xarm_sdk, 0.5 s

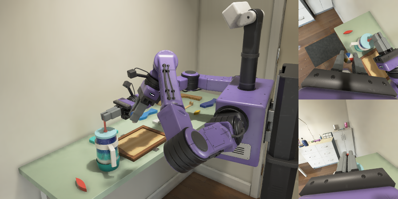R 511 315 220, 36 93 -10, 93 -36 0, 7. L 365 342 261, 43 31 -85, 59 -81 0, 27. Base. Camera -101 1101 659, 44 -82 -36, -89 -46 -3
right.set_servo_cartesian([511.0, 315.3, 220.3, 179.2, -84.3, 69.7])
right.set_gripper_position(59)
left.set_servo_cartesian([365.4, 341.5, 260.9, 179.8, -32.2, 36.4])
left.set_gripper_position(247)
base.move(0.0, 0.0, 0.0)

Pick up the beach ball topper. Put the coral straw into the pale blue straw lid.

right.set_servo_cartesian([510.8, 315.1, 205.1, 180.5, -84.2, 68.5])
right.set_gripper_position(0)
left.set_gripper_position(159)
